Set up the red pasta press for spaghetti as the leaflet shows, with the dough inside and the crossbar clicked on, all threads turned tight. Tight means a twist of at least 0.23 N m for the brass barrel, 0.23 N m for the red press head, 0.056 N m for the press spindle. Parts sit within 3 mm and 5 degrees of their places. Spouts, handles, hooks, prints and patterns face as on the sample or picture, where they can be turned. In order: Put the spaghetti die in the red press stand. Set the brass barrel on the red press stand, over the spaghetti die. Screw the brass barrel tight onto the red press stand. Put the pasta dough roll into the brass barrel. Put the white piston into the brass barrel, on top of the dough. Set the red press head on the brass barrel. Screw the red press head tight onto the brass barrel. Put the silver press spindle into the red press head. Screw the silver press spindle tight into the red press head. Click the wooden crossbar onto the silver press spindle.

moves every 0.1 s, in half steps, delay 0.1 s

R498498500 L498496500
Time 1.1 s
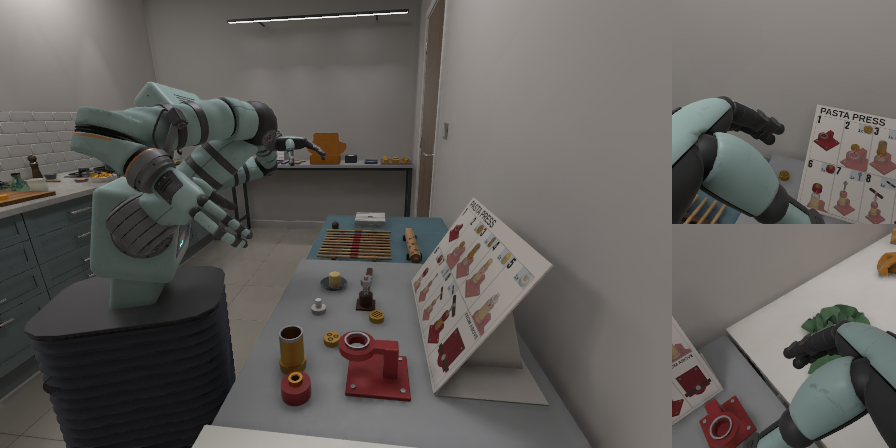C517 R465531365563562547543522413081t513490603i518589604m503590605e459498428 L482524485548557433414516452080t513510603i518411604m503411605e434538568

R496492499 L496490499e494490503
R494478499500500498500e492484503 L493476497500500498500e481464507
R491460497e487468506 L491458497e471444507
R491448497e484460511 L490446500e469436506
R494442499e482460513 L492442499e470436501
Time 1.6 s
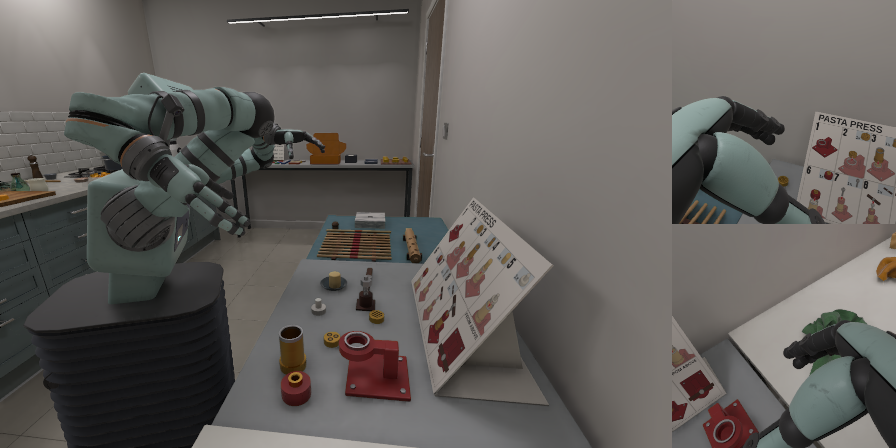C517 R464523365563562547544521413081t513490603i518589604m503590605e456491428 L481515485549556433414517452080t513510603i518411604m503411605e428526569

R498446500e483462515 L498446500e476442500
R502454502e486466513 L502454502e480452500
R502456502e488468510 L502458502e481456497
R500456500e488466510 L502458500e483456497
R500460500e490468510 L500460500e485460497
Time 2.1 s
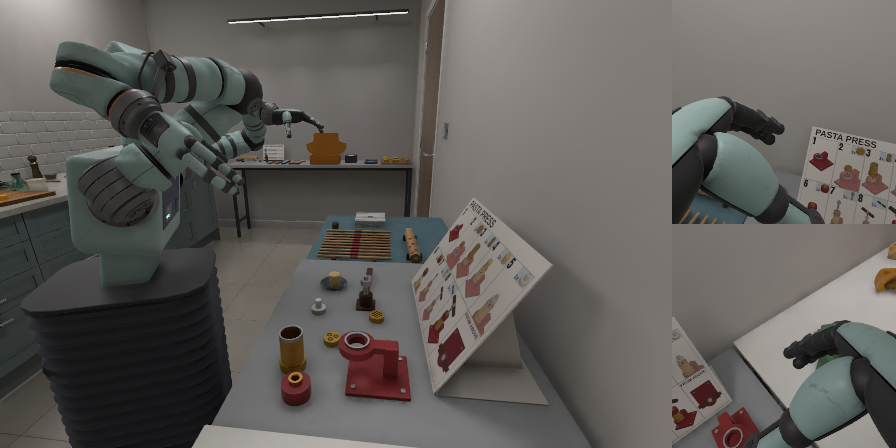C517 R464510365563562547544521413081t513490603i518589604m503590605e452480431 L482503485548557433414517452080t513510603i518411604m503411605e422511569

R500470500e494474509 L500470500e486468499
R500484500500500502500e499488506 L502486500500500502500e492482500
R502496500 L502498502
hold
L500496500
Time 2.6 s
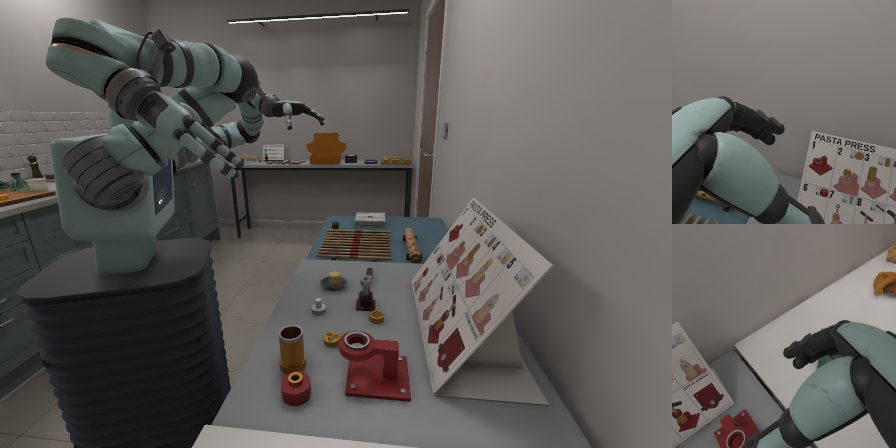C517 R465507365563562547543522413081t513490603i518589604m503590605e451476432 L482500485548557433414516452080t513510603i518411604m503411605e420506568

hold
hold
Re508510499
Re519524494
Re525530491
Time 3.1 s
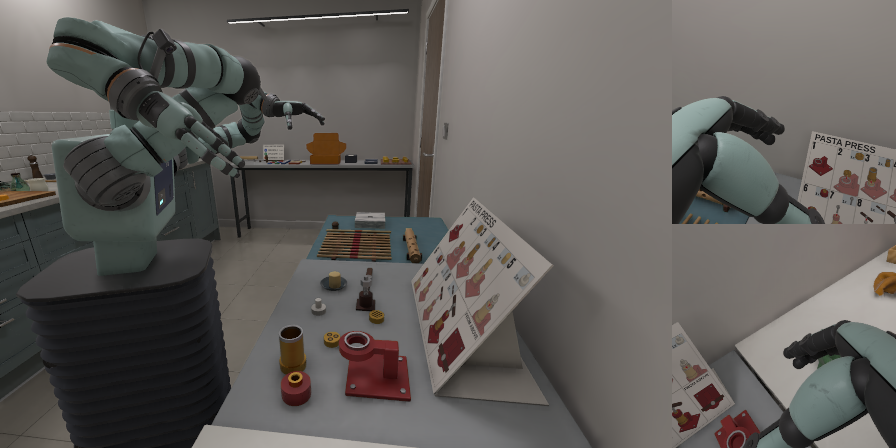C517 R464507365563562547543522412081t513490603i518589604m503590605e453478431 L482499485548557433414516452080t513510603i518411604m503411605e420506568

Re519524492
hold
hold
hold
hold
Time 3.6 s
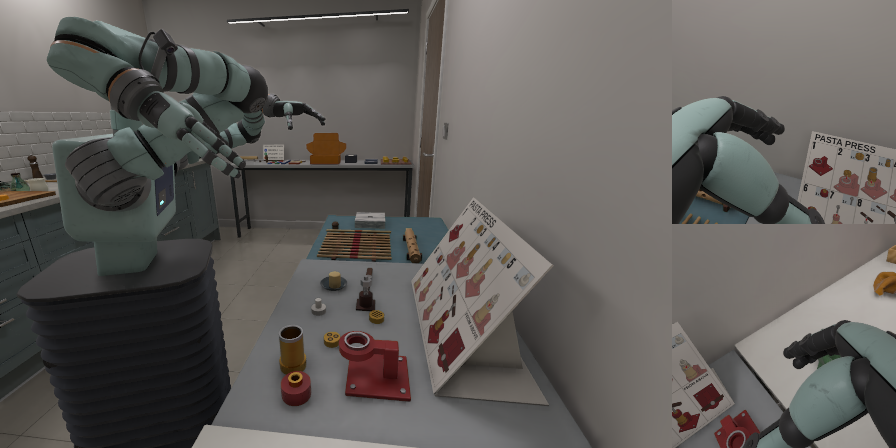C517 R465507365563562547543522413081t513490603i518589604m503590605e455481430 L482499485548557433414516452080t513510603i518411604m503411605e420506568

hold
B503500495
B511500483
B522500466
B531500451
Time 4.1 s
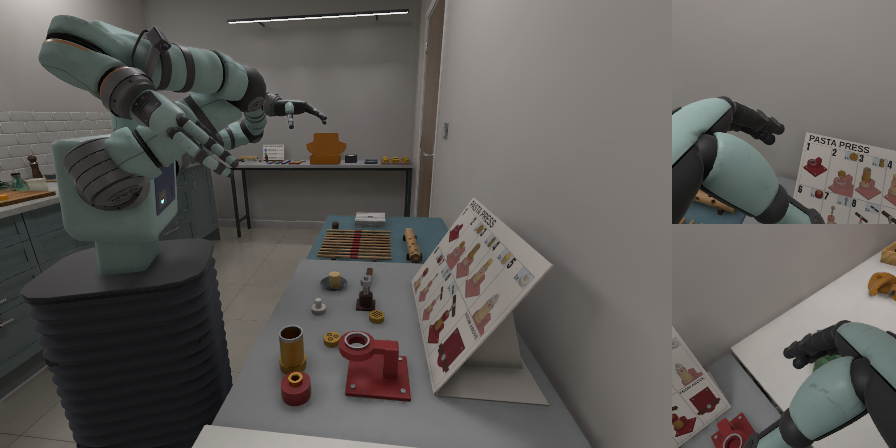C517 R463506361566562543539522410081t513490603i518589604m503590605e459481426 L487499480545557431412517456080t513510603i518411604m503411605e431506566

B538499441
B542499435
B542499434
B539499438
B534499447
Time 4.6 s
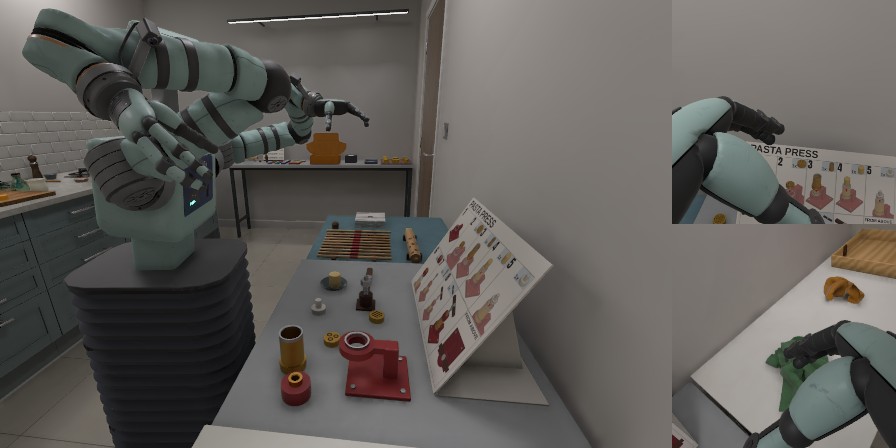C517 R462507344573563527516522404081t513490603i518589604m503590605e471481409 L514500454527557422404516478080t513510603i518411604m503411605e477506551

B526499459
B516500475
hold
hold
hold
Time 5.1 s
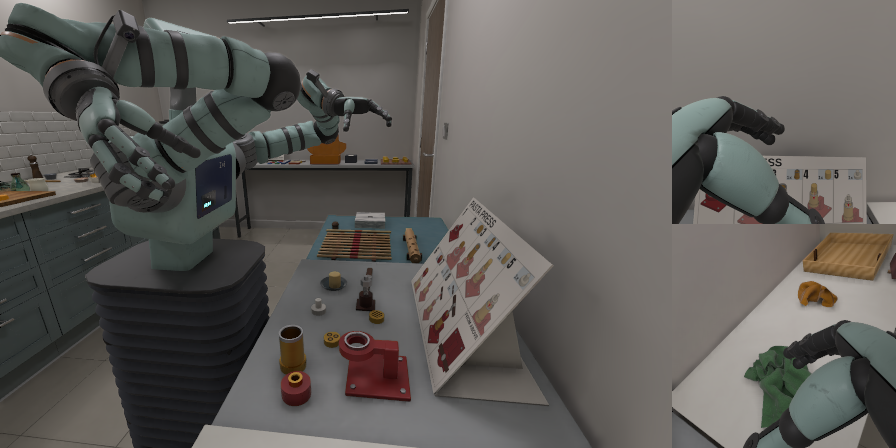C517 R459507338576562521508522403081t513490603i518589604m503590605e474480401 L520499443520557421402516487080t513510603i518411604m503411605e492506544

hold
hold
hold
hold
hold
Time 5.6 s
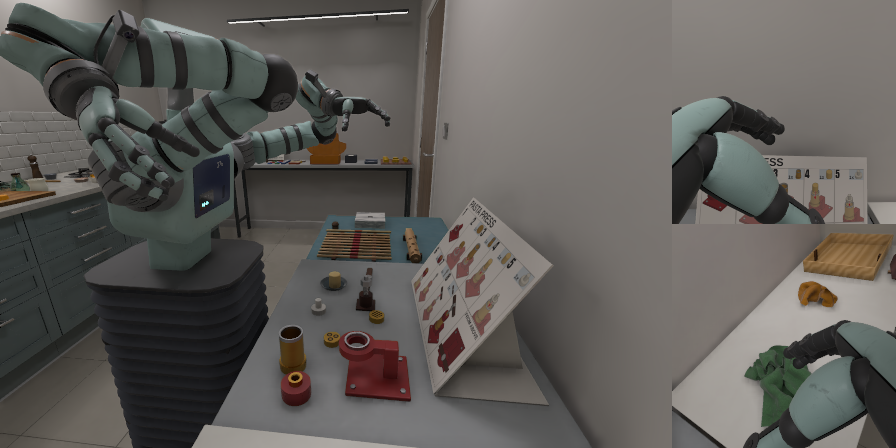C517 R460507338575563521508522403081t513490603i518589604m503590605e474481402 L520500443520557421402516486080t513510603i518411604m503411605e492506544

hold
hold
R497498495498502501500 L498498501
R499498484496506500500
R495496470491512501500e515528483
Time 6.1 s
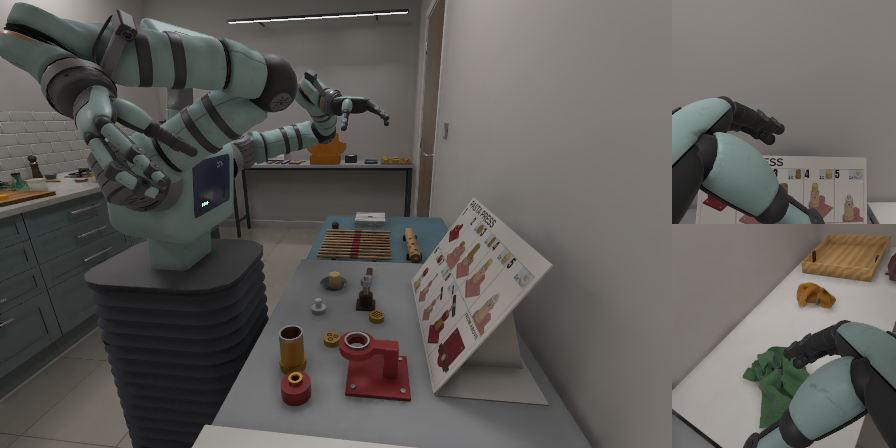C517 R459507337576563518506520402081t513490603i518589604m503590605e475482401 L519499443520557421402516486080t513510603i518411604m503411605e492506544

R489494457485518502500e520542471
R484490444479522501500e524550463
R480486435473526503500e522564453
R476482428467528504500e524580447
R476472425461528506500e520590442
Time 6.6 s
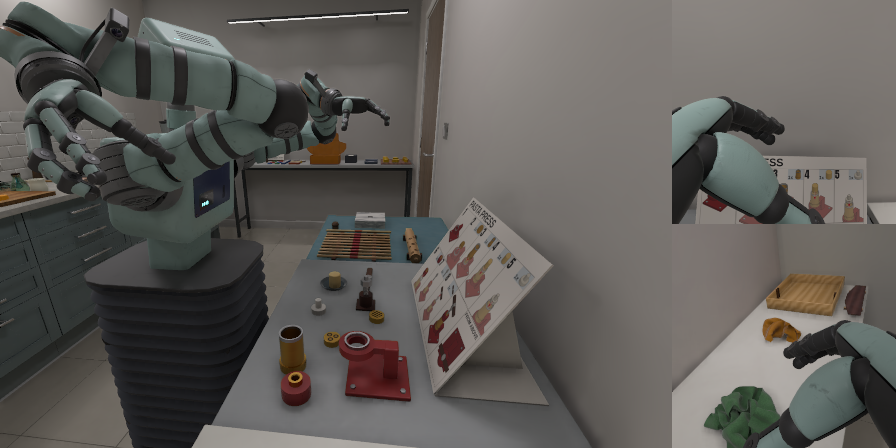C517 R455504320574566488485499401081t513490603i518589604m503590605e480497389 L519500443520557421402516486080t513510603i518411604m503411605e492507544

R475460426455528507500e511600434
R476452428449526509500e502614428
R483440435444520512500e489620422
R496434448437514516500e471628419
R515432464435504520500e454634420
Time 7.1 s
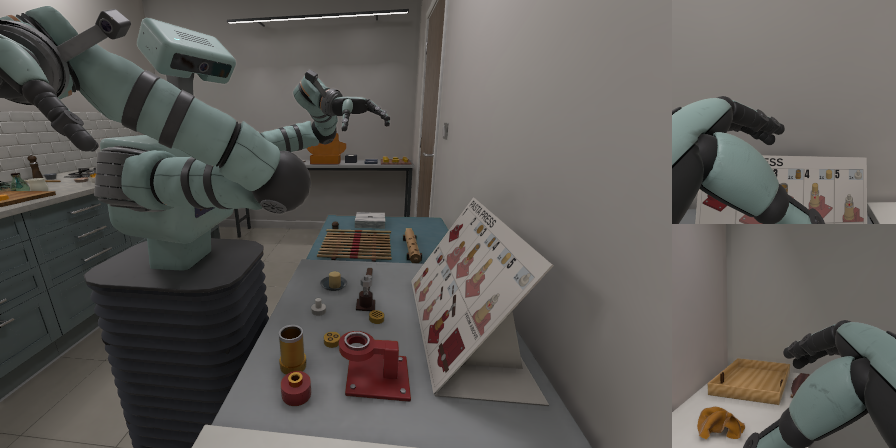C517 R450490300560556443469451419081t513490603i518589604m503590605e478525368 L519500443520557421402516486080t513510603i518411604m503411605e492506544

R537436479436494522500e434630418
R558450494439482527500e416624418
R577474506443470533500e395614420
R591502514453462539500e377598424
R596534518466454543500e363580428
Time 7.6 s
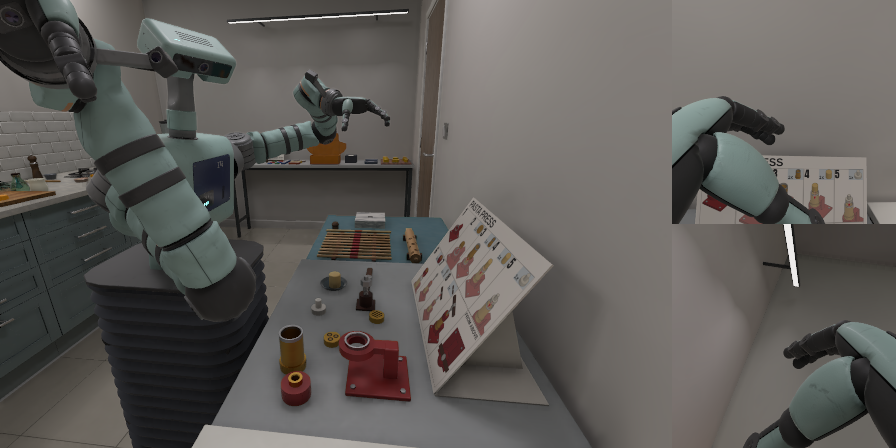C517 R468480298560538429502411454081t513490603i518589604m503590605e454555346 L520499443520557421402516487080t513510603i518411604m503411605e492506544

R589564522479448546500e352556434
R579590524492446548500e350534441
R564610526506448548500e351514452
R545626531523450544500e360498461
R526632531539452539500e369486472
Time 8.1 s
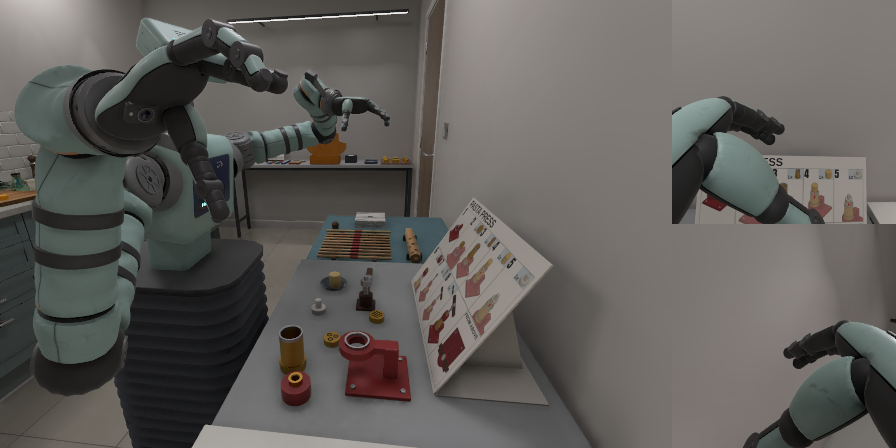C517 R489508305565564460557424470081t513490603i518589604m503590605e415563332 L519499443520557421402516487080t513510603i518411604m503411605e491506544

R508630531554460532500e380478481
R489616528562470527500e391468488
R475600525566480522500e403464492
R466584521567490520500e417462496
R466568517563498517500e432460498
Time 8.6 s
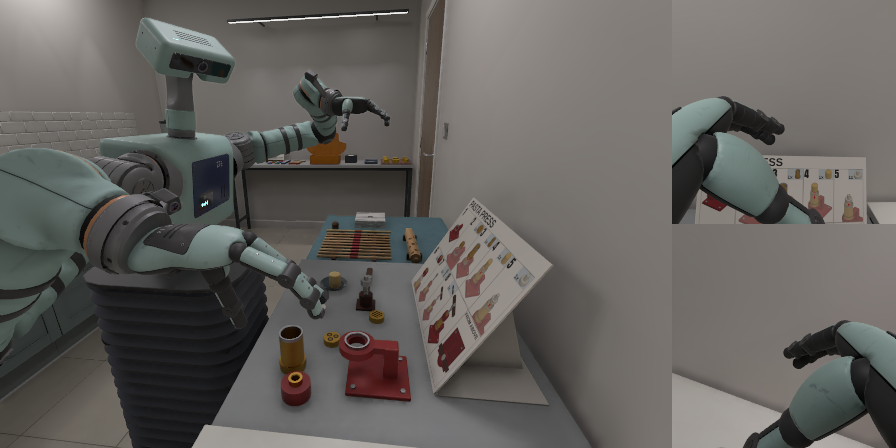C517 R485540313550584519580462454081t513490603i518589604m503590605e386555329 L519500443520557421402516487080t513510603i518411604m503411605e492507544

R468550513556502514500e445458499
R470538509551504513500e455462500
R473528505542506511500e467466500
R478518502531508509500e472472501
R484510501523506507500e486480500
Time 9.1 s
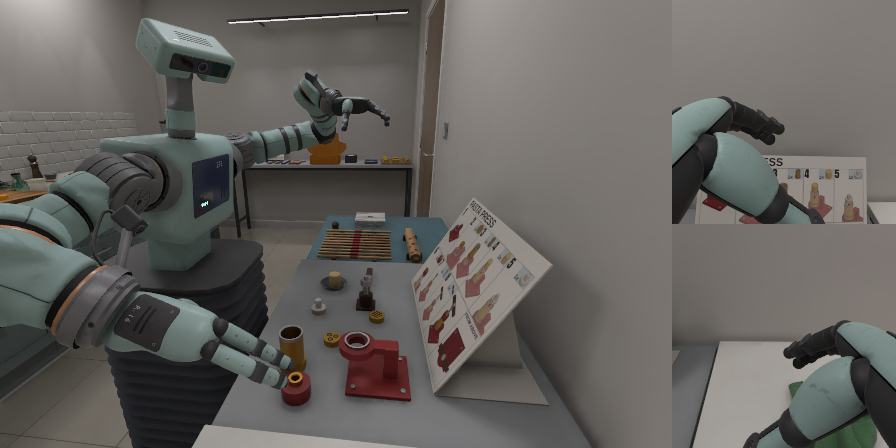C517 R478550316543574552580495441081t513490603i518589604m503590605e374545329 L519499443520557421402516487080t513510603i518411604m503411605e492506544

R489506502514504503500e493490500
R495502503506502501500e497494499
hold
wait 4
R497494502
R495492503
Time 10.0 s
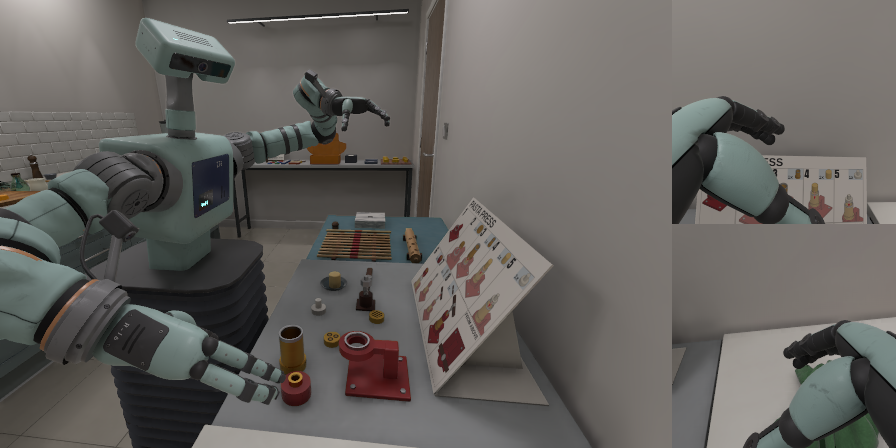C517 R477551316543571556579500439081t513490603i518589604m503590605e373544329 L519499443520557421402516486080t513510603i518411604m503411605e492506544

hold
hold
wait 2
Li499500500m500510501
Li497500500m500536490
Li496500500m501550470
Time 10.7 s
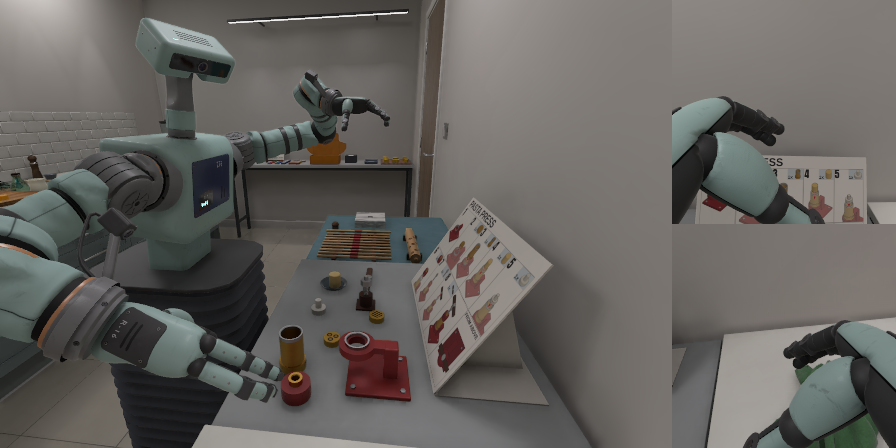C517 R477551316543571556579500439081t513490603i518589604m503590605e373544329 L519499443520557421402516486080t513510603i517411604m503423605e492506544

Li496500500m502539461
Lm502519469
Lm501505485
Lm500502494
Lm500501496
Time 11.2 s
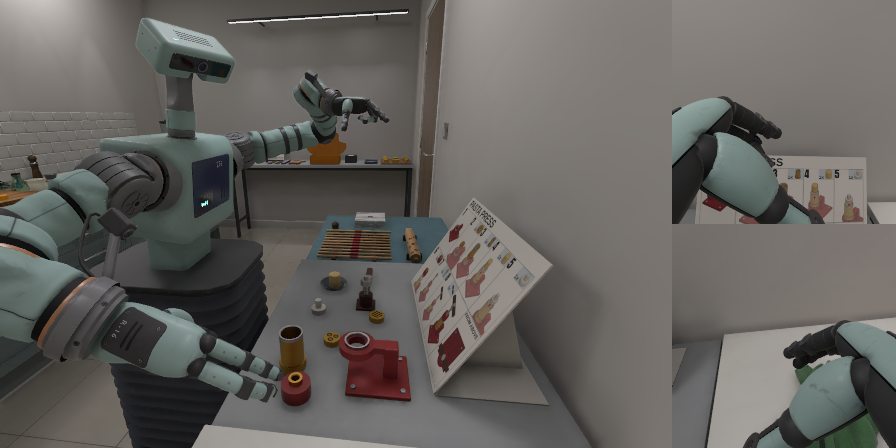C517 R477551316543571556579500439081t513490603i518589604m503590605e373544329 L519499443520557421402516486060t513511603i513412604m505463566e492506544

L504500507t500495501i500505501
L518508517500498500500t500490501i500511501m500500498
L535516530501494502500t500488501i500512501
L554520541502492503500t500487500i500509499
L566524548502492503500t500496501i500500499
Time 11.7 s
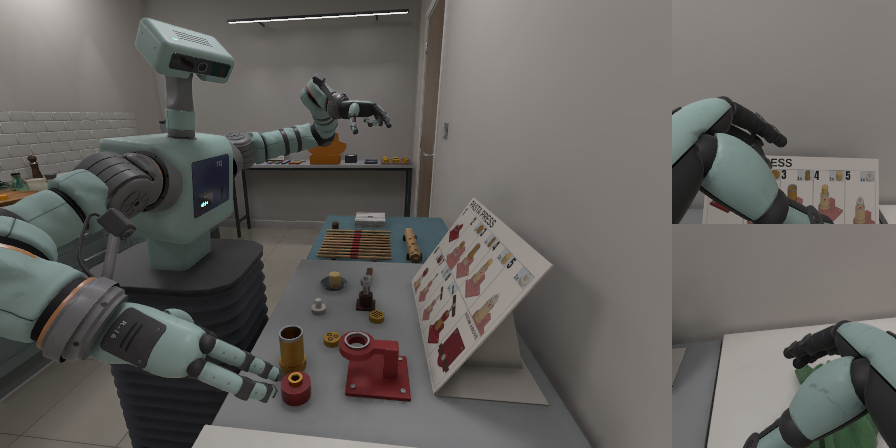C517 R477551316543571556579500439081t513490603i518589604m503590605e373544329 L527503448522558422403515483041t513498605i513425606m505463562e490510548

L572526554501490502500t500483500i500513500m500500498
L571530557501488502500t500497500i500503500m500501500
L569538561502488503500t501485498i501515499m500500499
L563544562502490503500t500504499i500496499m500500501
L558548563502490503500
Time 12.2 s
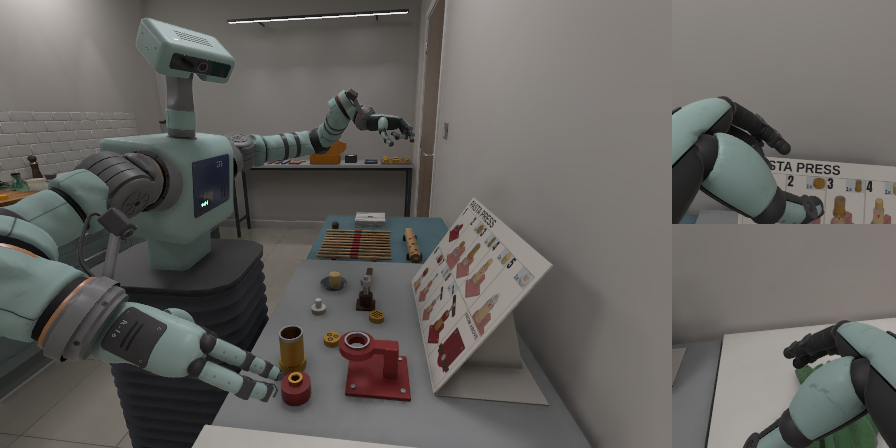C517 R477551316543571556579500439081t513490603i518589604m503590605e373544329 L547513464527560425404512475023t513486604i513436605m505464562e487518555

L553554561502488503500i499493500
L547562560502488503500
L542566559502490503500
L536570558502490503500
L532574555501488502500
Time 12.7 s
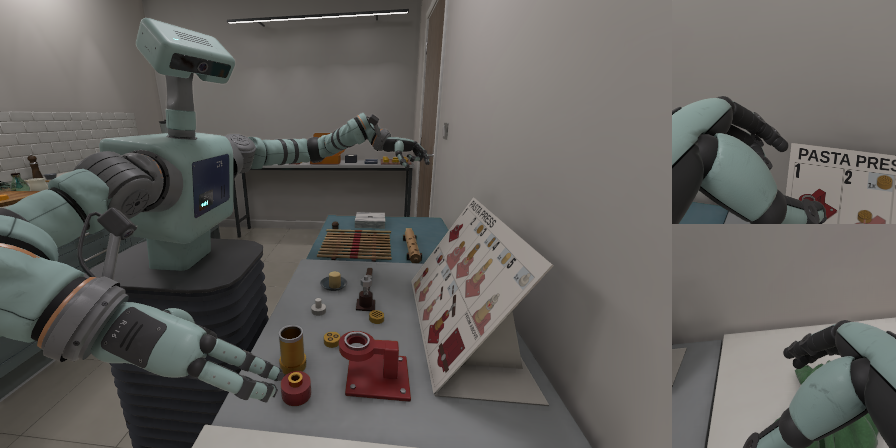C517 R477551316543571556579500439081t513490603i518589604m503590605e373544329 L561531480532563429407509466033t513493604i513429605m505463562e482526561

L529576553501488502500
L525580548500490504500
L522582546500490504500e488532507
L520586544502488503500e490532504
L520586539502488503500
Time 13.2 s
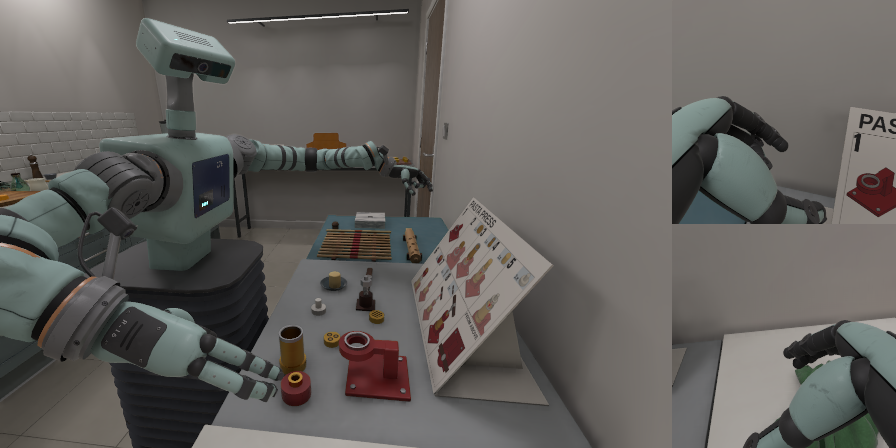C517 R477551316543571556579500439081t513490603i518589604m503590605e373544329 L568555493537565434410506456034t513493604i512429605m505463562e478536564

L517588534500490504500
L517590532500490504500
L519592526502488503500
L517592520502488503500
L520594513499490503500
